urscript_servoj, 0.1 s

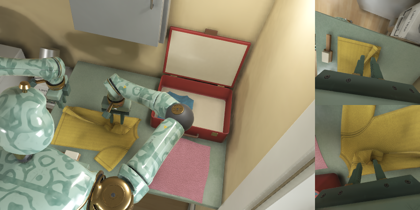R joints 109 26 -108 100 -108 92 -144, 478 -105 59, -9 -2 -100, -12 99 -1, 33. L joints 101 35 -87 111 128 -114 31, 458 122 112, -1 0 -100, 99 12 -1, 18. Torso joints 252. Base. Camera -136 -354 1114, 57 8 -81, 25 -96 8
servoj([1.9097, 0.4615, -1.8855, 1.7453, -1.8877, 1.6128, -2.5101]) # right
rq_move(179) # right
servoj([1.7573, 0.6042, -1.5180, 1.9433, 2.2362, -1.9813, 0.5447]) # left
rq_move(212) # left
set_torso([0.252])
set_base([0.000, 0.000, 0.0000])

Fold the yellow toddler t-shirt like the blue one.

servoj([1.8957, 0.4372, -1.8921, 1.6805, -1.8637, 1.6233, -2.5606]) # right
set_base([0.000, 0.000, 0.0001])
